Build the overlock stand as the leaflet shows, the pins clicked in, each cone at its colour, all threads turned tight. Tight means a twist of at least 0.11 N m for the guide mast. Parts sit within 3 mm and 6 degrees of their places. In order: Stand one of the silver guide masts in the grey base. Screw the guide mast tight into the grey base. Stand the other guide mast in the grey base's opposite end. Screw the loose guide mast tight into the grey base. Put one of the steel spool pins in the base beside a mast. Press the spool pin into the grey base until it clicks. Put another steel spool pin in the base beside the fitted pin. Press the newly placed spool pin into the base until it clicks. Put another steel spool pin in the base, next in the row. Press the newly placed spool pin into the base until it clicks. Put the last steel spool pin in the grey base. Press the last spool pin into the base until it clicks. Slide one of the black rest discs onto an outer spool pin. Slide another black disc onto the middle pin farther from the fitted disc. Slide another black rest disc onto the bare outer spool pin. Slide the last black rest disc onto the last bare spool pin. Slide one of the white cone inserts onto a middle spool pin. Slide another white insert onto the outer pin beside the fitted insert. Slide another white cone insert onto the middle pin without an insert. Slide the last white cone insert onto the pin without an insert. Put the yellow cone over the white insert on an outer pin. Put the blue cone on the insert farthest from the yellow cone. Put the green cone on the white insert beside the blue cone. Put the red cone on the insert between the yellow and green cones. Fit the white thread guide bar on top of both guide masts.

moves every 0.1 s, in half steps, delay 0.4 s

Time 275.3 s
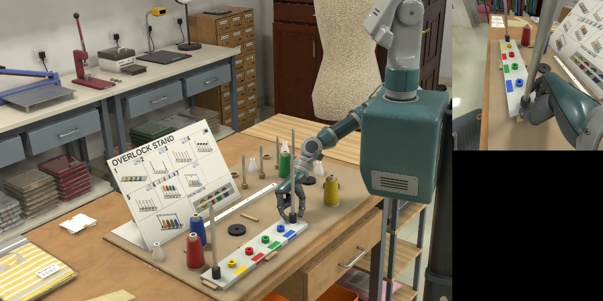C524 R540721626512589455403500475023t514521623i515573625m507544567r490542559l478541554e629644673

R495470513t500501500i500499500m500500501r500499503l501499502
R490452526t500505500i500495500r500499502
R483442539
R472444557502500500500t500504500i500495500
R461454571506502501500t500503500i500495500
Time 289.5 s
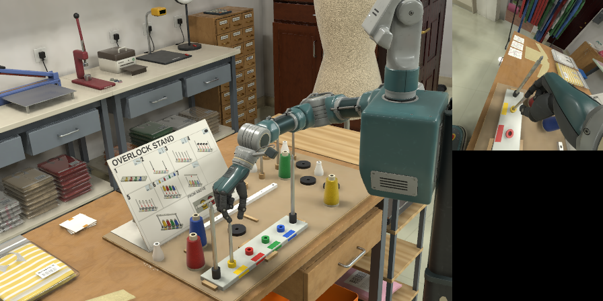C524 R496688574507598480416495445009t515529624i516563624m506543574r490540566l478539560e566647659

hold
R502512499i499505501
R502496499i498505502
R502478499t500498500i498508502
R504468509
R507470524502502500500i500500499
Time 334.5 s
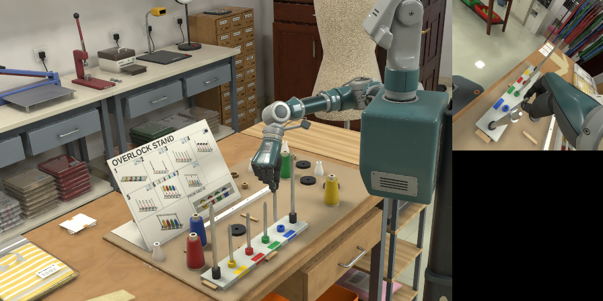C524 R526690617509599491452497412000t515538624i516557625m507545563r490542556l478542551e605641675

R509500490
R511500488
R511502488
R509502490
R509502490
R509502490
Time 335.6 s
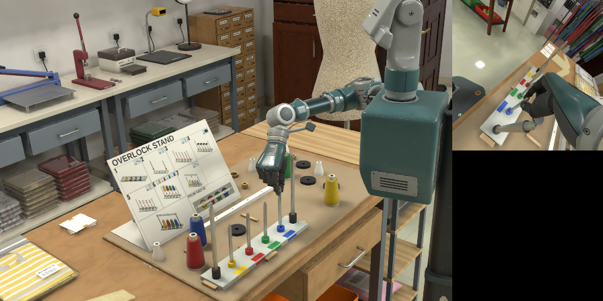C524 R529691614509599492452497412000t516537624i516557625m507545563r490542556l478542551e607641675

R501502496
R501502496
R501502496
R500502498
R500502498
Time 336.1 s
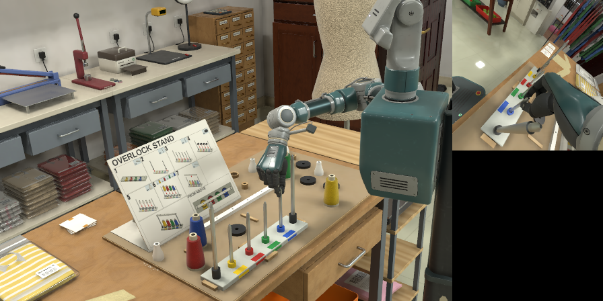C524 R530692614509599491452497413000t516537624i516557625m507545563r490542556l478542551e607642675

R500502498
R502502499
R502502499
R502502499
R502502499t501513495
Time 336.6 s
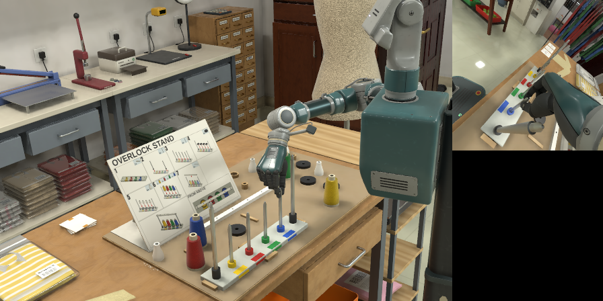C524 R530693613509599491452497412000t516537624i516557625m507545563r490542556l478542551e607642675

R502502499
R502502499
R500504498
hold
R501502496
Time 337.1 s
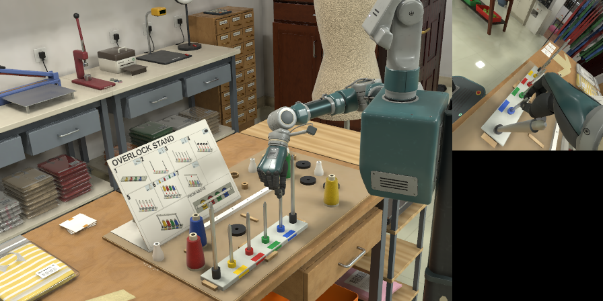C524 R530694614509599491452497413000t516538624i516557625m507545563r490542556l478542551e608642675

R501498496
hold
R500500498
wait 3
Rt501509497i502490496
Rt500503499i500497499
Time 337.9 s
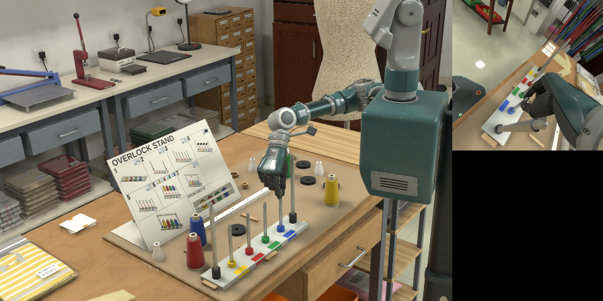C524 R530694614509599491452497412000t516537624i516557625m507545563r490542556l478542551e608643675

Rt500499500i500501500
R501498496t500499500i500502500
Rt500498500i500502500
Rt500498500i499502500
Rt500495500i499505500m500500502r500499502l500499501
Rm500499505r500499504l500498503
Rt500496500m500499504l501498505
Rm500499507r500499506l501499503
Rm500500504l501498503
Rm499501504r500499505l501499503
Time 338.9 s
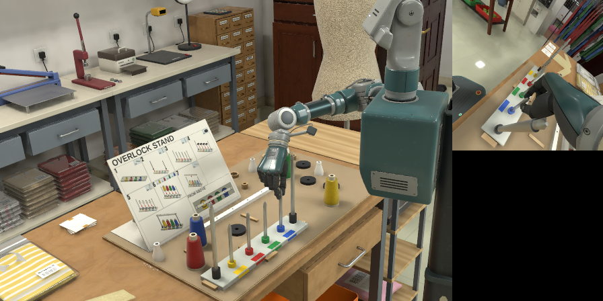C524 R530694614509599492452497413004t516533624i515561625m507545563r490542556l478542551e608643675

R500498498m499500502r500500502
R500488498m500500502r500500502l500500502
R501476496m500500502
R501466496m500500502l500500501
R499464494
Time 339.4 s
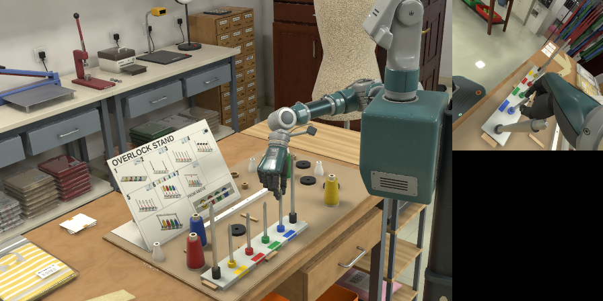C524 R530694614509599491452497412009t515530624i515564625m507543570r490540563l479539557e608643675

R497472487
R492484480
R491494477
R491504479
R495512486
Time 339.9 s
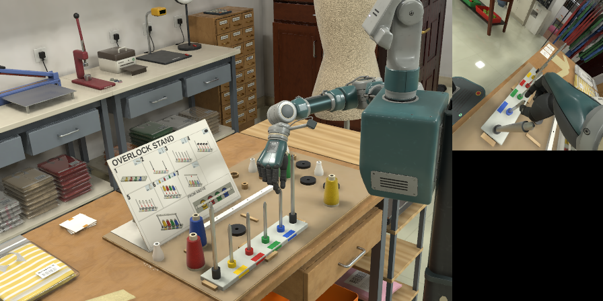C524 R530688614509599492452497413009t515530624i515564625m506543574r490540566l479539559e607641675

R499514496
R504516501
R503516503t499499501
R503518503
R504520501t499496501
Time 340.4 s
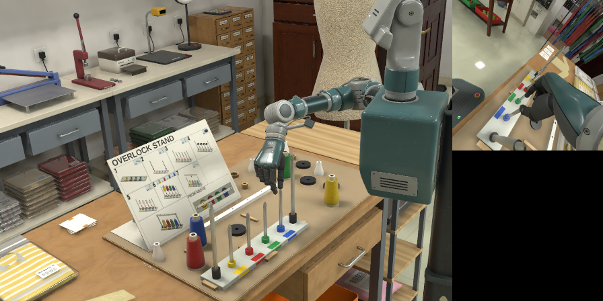C524 R528687609509599492452497412009t515530624i515564625m506543574r490540566l479539559e603642675

Rt499495501
Rt499493501
R503514497t499492502
Rt499492502
R502510499t499491502
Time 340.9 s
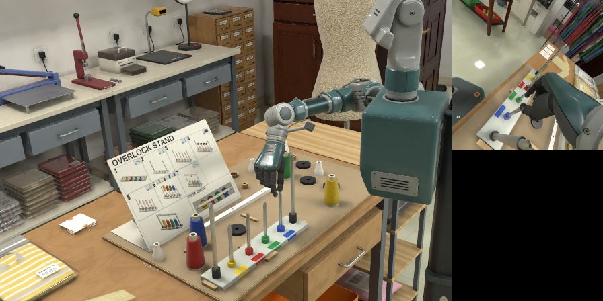C524 R528689610509599492452497413005t516533624i515564625m506543574r490540566l479539559e604642675

R504494499t498491502
R502478499t498491502
R494472499498502500500t499496501
R485480503499504498500t501499500i500504500
R465506510497508493500t501496499i500509500
R444532518495512488500t501490499i500514500e461514491
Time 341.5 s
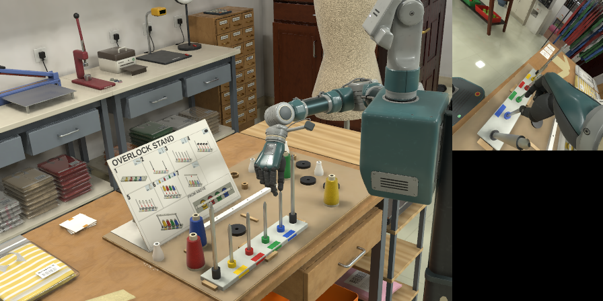C524 R528688611509599492452497412013t514526625i515564625m506543574r490540566l479539559e604642675

R433554523491518486500t501485499i500517500e452524485
R428564526492522484500t500483500i500517500e449526482
R430570525490524481500i500512500
R433572523488524483500t500493500
R437574522487524485500
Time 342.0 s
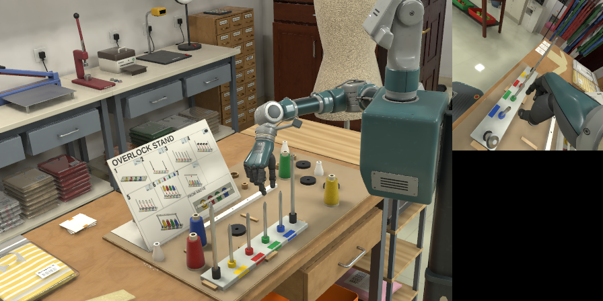C524 R519690614515598487445498416027t515518625i515576625m506543574r490540566l479539559e598643674

R444572520491520488500
R457558515494514492500
R471538508497508495500
R485518503
R496504499500502500500
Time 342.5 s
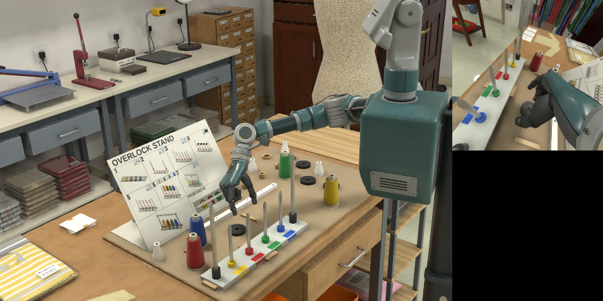C524 R501709620527592472429499430049t515503624i515590625m506543574r490540566l479539559e584652667

hold
hold
Re496492501
Re492478506
Re489468510
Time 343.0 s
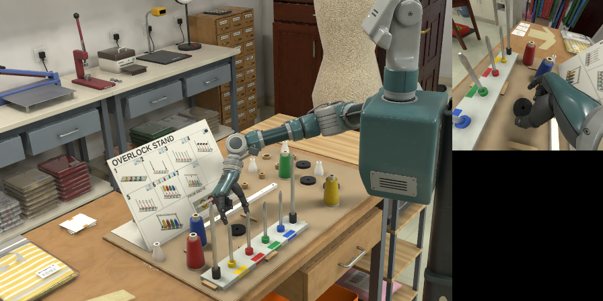C524 R496716622528590468425500434049t515503624i515590625m506543574r490540566l479539559e578657662

Re488464509
R500498498e486462507
Re485462505
Re485466503
Re485468503
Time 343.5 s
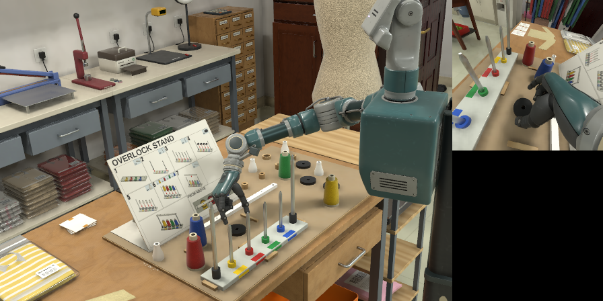C524 R496716622528590468425500434049t515503624i515590625m506543574r490540566l479539559e577653663

R500498498
hold
hold
R502500499
hold
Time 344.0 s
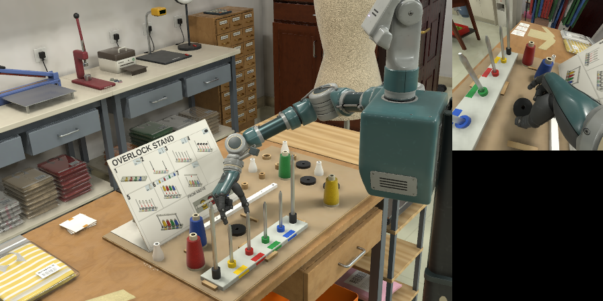C524 R496716622528590468425500434049t515503624i515590625m506543574r490540566l479539559e574643665

R500504498
R502514499501500502500
R503526497
R503540497
R501544496
R500538498
R500524498
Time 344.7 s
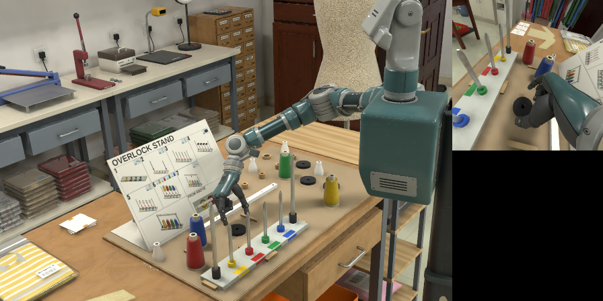C524 R496718623527591468425499434049t515503624i515590625m506543574r490540566l479539559e573643665

hold
R501502496
hold
Rt500504500i500496500
Rt500505500i500495500
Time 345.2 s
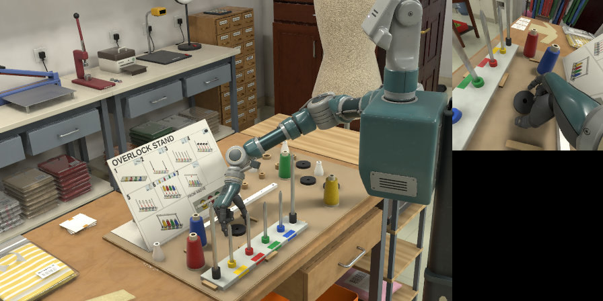C524 R496727622527591468425499434049t515502624i515590625m506543574r490540566l479539559e572649662

Ri500495500
Rt500506500i500495500
Ri500495500
Rt499506500i500495500
Rt499505500i500495500
Rt499505500i500495500
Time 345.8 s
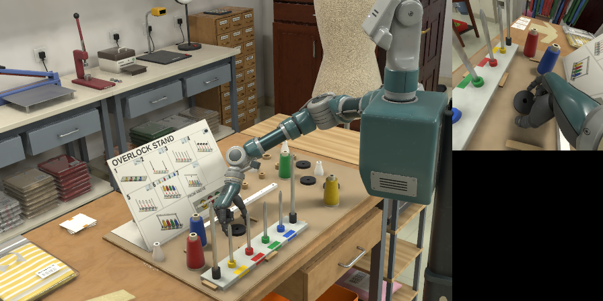C524 R496727623527591468425500434045t516504624i515586625m506543574r490540566l479539559e572649662

Rt499505500i500495500
Rt499505500i500495500
Rt499505500i500495500
Rt499503500i500498500
Rt500511500i501490499m500500498r500500498l500501499
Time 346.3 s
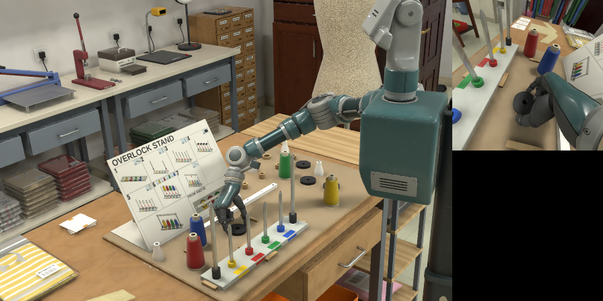C524 R496727622527591468425499434039t516508624i515580625m506543574r490540566l479539559e572649662

Rt501520498i502482496m500500497r500500497l501500497
Rt501524497i502479495m500500497l501500497
Rt501525496i502479495m500500497r500500497l501500497
Rm500500497r500500497
Rm500500497l500500498
Rt500524497m500500497r500500497l500500498
R501494496
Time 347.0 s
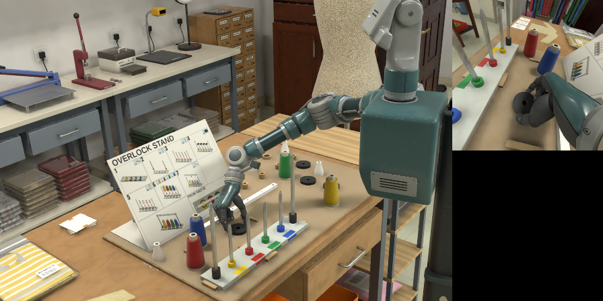C524 R496727622527591468425500434035t516509624i515576625m506543571r491540563l479539557e572649662

R501478496m500500497r499500497l500501498
R498456489e500470510
R494438472500504500500
R493428453500506500500t502525497m500501498r500501499l500501499
R490426438500506500500
R488426429500508500500
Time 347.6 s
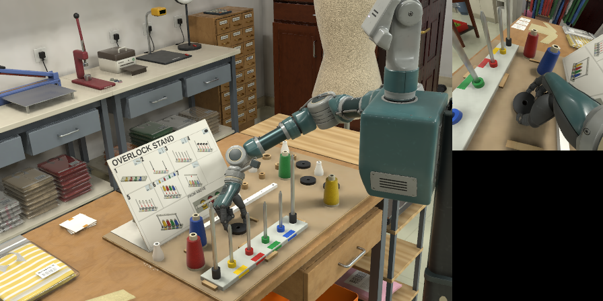C524 R496725622527591468425499434035t515510624i515576625m506543566r490540559l479540553e573648663

R485430425500510500500t502524497i502479496m500501499r500501499l500501499e478452497
R484432422500510500500
R484436418500508500500
R485442416500508500500r500502499
R485446416500508500500e460450476
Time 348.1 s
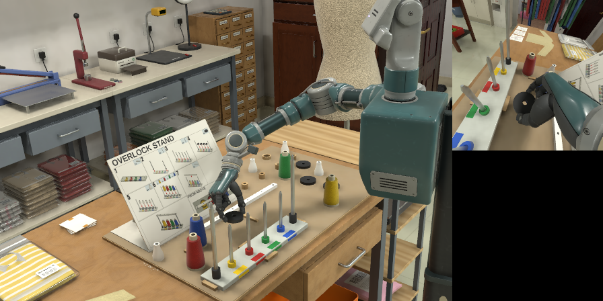C524 R493707610526591467422499438035t515510624i515576625m506544563r490541557l478541552e572637665

R485454423500506500500
R488468438
R494482457500502500500
R499492479
hold
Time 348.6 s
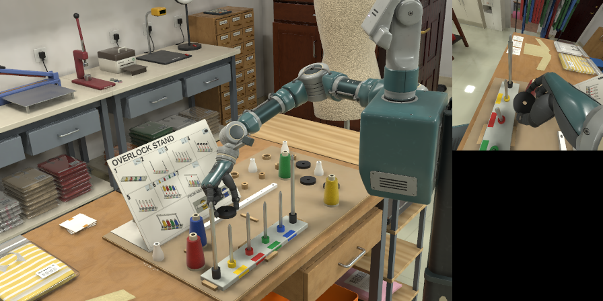C524 R489693591523591465417499444035t515511624i515577625m506545563r490543556l478542551e563624661

hold
R508500483501500504500
R516502467501500506500
R520502459501500506500
R519506463501500504500
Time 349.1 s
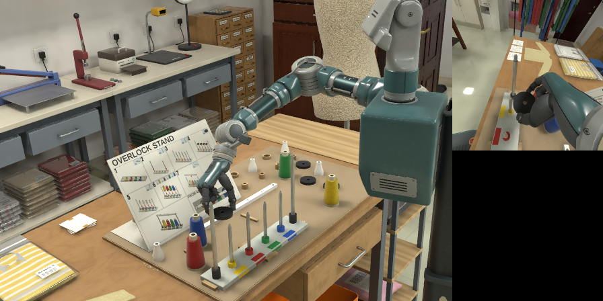C524 R487687580522591464416500446035t515511624i515577625m506545563r490543556l478542551e558619658

R515512473
R508520481
R505540489e488518491
R503560495e488530491
R503576497
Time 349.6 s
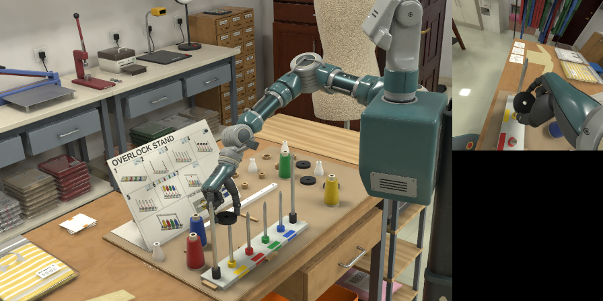C524 R490687573519592465416496446035t515511624i515577625m506545563r490543556l478542551e557615656

R502584499
R502584499
R503580497
R503564497
R501546496
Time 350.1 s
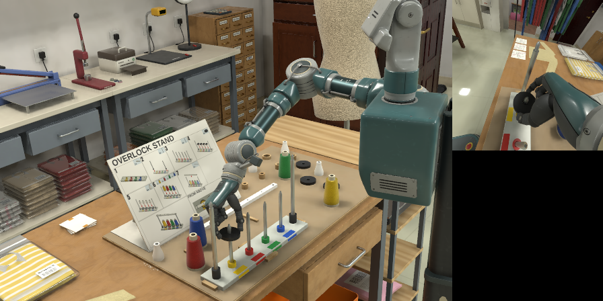C524 R491700571519592465416496446035t515511624i515577625m506545563r490543556l478542551e554621654

R500524498
Rt503523497
hold
hold
Rt500512499i501489498
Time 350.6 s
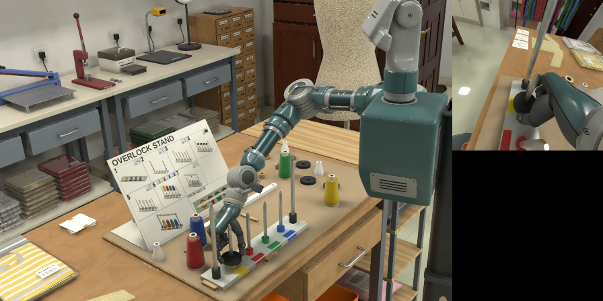C524 R492719571519592464416496446035t515511624i515577625m506545563r490543556l478542551e553636652

Rt499500500i500500501
R503500497t499499500i500501500
Rt499498500i500501500
Rt499498500i500501500
Rt500498500i500502500
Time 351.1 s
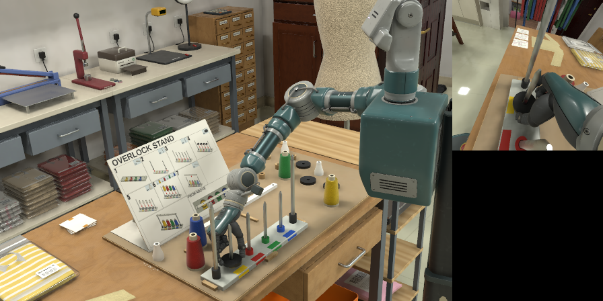C524 R491719571518592465416496446035t517511624i515577625m506545563r490543556l478542551e553637651

Rt499494500i500509500m500499504r500498504l500499503
Rt499496500m500498507
Rt499499500m500498507r500498507l501498506
Rm500500506l500499503
Rm500500505l500500503
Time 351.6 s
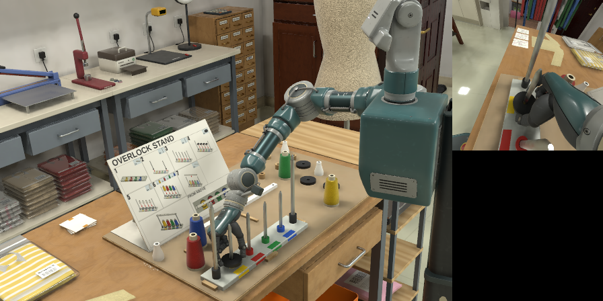C524 R491720571519592465416496446040t516508624i515580626m506545563r490543556l478542551e553637651

Rr500500502l500500502
R500488502m500500502r500500502
R494470509r500500502e504480507
R489452520t500498500i500502500r500500502l501500501e513476515
R487446536e523482524
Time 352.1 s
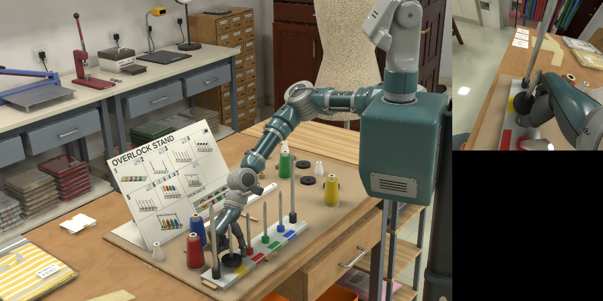C524 R491719571519592465416496446046t515505625i515588626m506543572r490541563l478540556e553637652

R488452559t500498500i500502500
R490462584500502500500l500499501
R495474600
R501484607e551518535
R510492607e548516530
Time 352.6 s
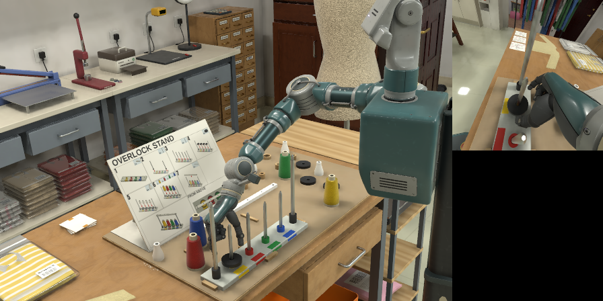C524 R489711576518592465416496446047t515504625i515590626m506543574r490541566l479540559e556632655

R514496606500500498500e553510529
R523500604500502498500e551510527
R529502603e552510525
R537502603e552508523
R544504601500500498500e549506520
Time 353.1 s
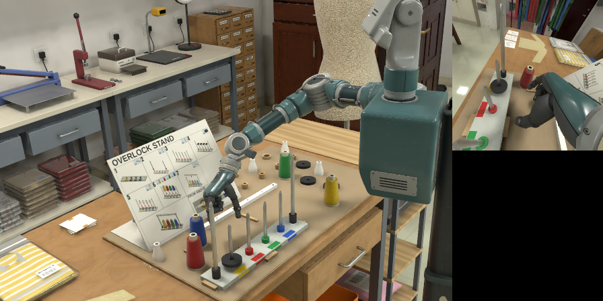C524 R489704602518592465415496447049t515503625i515591626m506543574r490541566l479539560e570634665

R549506596500502498500e549504518
R556506591e554504517
R564506587500502498500e556504515
R571506583e558502514
R576506578e559498512
